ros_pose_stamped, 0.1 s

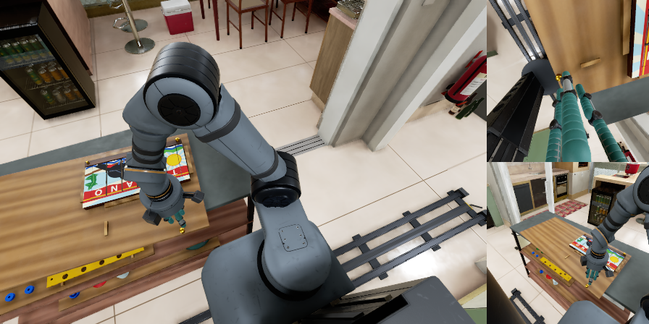R 325 227 73, 1 0 -100, 94 34 1, 32. Base. Camera 5 141 767, 52 -22 -82, -39 -92 0
pose: {position: {x: 0.3246, y: 0.2274, z: 0.0734}, orientation: {x: 0.574, y: 0.819, z: 0.004, w: 0.002}}
gripper: {position: 0.0324}
base: {forward: 0.0000, left: 0.0000, turn_left: 0.000}

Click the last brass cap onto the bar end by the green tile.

pose: {position: {x: 0.3040, y: 0.2319, z: 0.0682}, orientation: {x: 0.542, y: 0.841, z: 0.002, w: -0.002}}
base: {forward: 0.0000, left: 0.0001, turn_left: 0.000}
